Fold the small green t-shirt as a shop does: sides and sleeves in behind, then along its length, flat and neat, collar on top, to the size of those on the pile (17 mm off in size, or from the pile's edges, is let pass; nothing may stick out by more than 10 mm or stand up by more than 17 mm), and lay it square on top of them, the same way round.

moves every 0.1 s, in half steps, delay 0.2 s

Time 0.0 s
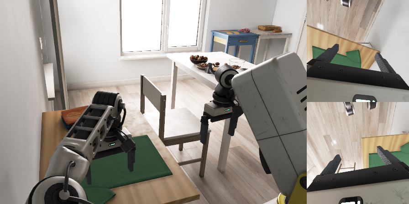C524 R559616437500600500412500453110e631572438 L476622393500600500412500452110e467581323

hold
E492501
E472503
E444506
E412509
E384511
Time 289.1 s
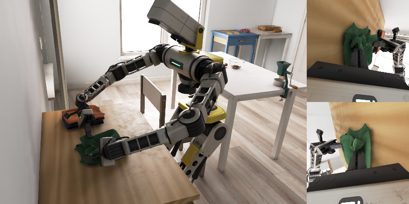C524 R431669514532556424459581542004e451618614 L447669486452556568486419557004e540612457

R497500501501502498500 L498500499501500498500
R495500502503504495500 L497502496502498496500
R491502500502506492500 L498504492506496494500
R491504500503506490500 L495504488506494492500
R490506502505506491500 L495504488505492491500
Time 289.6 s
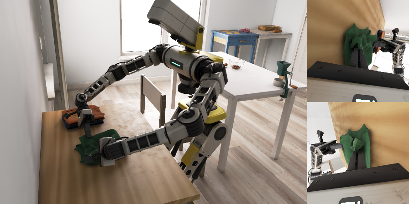C524 R430669514532556423463582544004e452618613 L446669485452556568483418555004e539612457

R487504502505506491500 L497504489505492491500
R490504502504506493500 L496504491506494494500
R493504501503504495500 L497504494505496496500
hold
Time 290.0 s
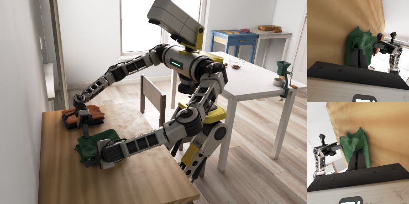C524 R427670515532556424470583548004e452618611 L445670482452556568475417550004e537613458

hold
hold
hold
hold
hold
R500500500
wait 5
R501502498 L499502502
R503504495 L497504505
R503502495 L497502505
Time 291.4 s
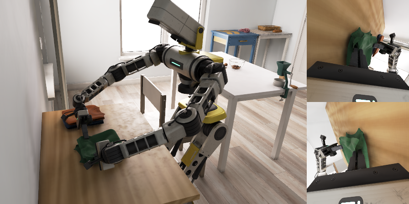C524 R427670515532556424472583549004e452618611 L445670482452555568474417549004e537613459

R502498496500500500510 L498498504500500500510
R502496496500500500506 L498496504500500500506
R501494498500500500504 L499494502500500500510
R499494502 L501494498
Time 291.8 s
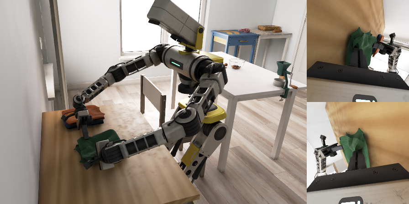C524 R427670514532556424472583548012e452618610 L445671483452555568474417549014e537613459

R496496507500500500507 L503496495500500500510
R494498511 L506498489
R492498514 L509500484
R491500518 L510500481
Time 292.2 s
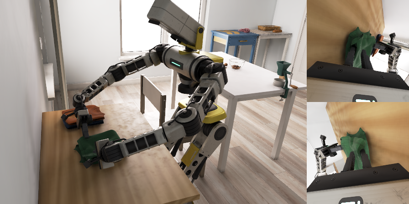C524 R427670515532556424472583549020e451617611 L445670483452555568474417549020e537612458

R489498521 L511498479
R487494525 L512494477
R487490525500500500504 L512488477500500500504
R490482519 L510482481
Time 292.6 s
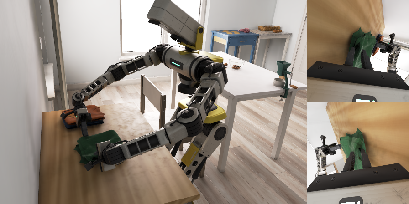C524 R425669519532556424472583549020e451617614 L447669478452555568474417549020e539612457

R492478514 L508478486
R496486507 L506486492
hold
L500500500
